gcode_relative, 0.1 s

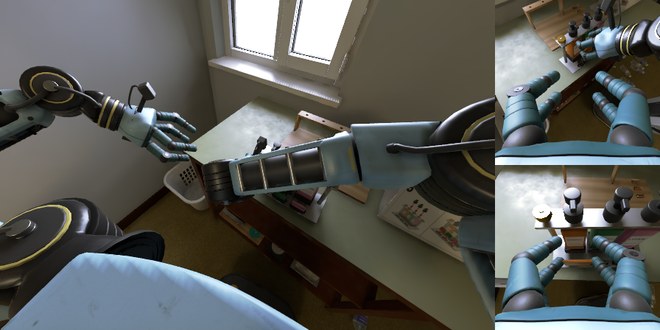R 425 125 140, 76 -13 -64, -16 -99 1, 42, tips 18 -29 131, 19 29 131, -19 29 131, -19 -29 131. L 328 302 251, 48 -60 -64, -78 -62 1, 49, tips 18 33 131, 19 -32 131, -19 -33 131, -19 33 131. Base. Camera 120 37 533, 57 28 -77, 44 -90 0

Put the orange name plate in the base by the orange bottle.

T1 G91 G1 X3.5 Y1.7 Z-13.5 A0.2 B0.1 C0.3 S41.3
T2 G91 G1 X0.0 Y0.0 Z0.0 A0.0 B0.0 C0.0 S50.2
